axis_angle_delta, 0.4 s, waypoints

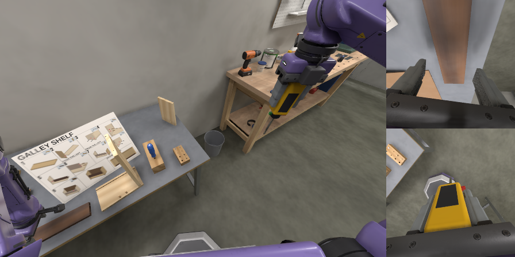R 433 -291 520, 1 0 -100, -12 -99 0, 46. L 249 625 74, -11 40 -91, -97 -23 2, 84. Base. Camera 129 -6 760, 67 -5 -74, -8 -100 0

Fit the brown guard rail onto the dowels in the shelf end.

right position: -0.1 0.0 0.1; rotation: -0.92 -0.39 -0.08 0.2; gripper: 3.6
left position: -2.1 4.4 -1.6; rotation: 0.07 -0.08 1.00 14.0
base: 0.0 0.0 0.1
